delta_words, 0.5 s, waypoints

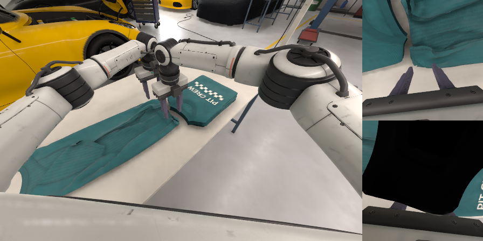R -39 411 376, 0 100 0, 81 0 59, 60. L -149 428 527, -9 99 11, -81 -1 -59, 61. Base. Head 6 52. Camera 505, 0 78 62, 100 0 0

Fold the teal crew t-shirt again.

R left 7 down 70 near 7 cw 1 close 17 L left 2 down 55 near 1 tipnear 2 cw 1 tipright 1 close 17 B500500500
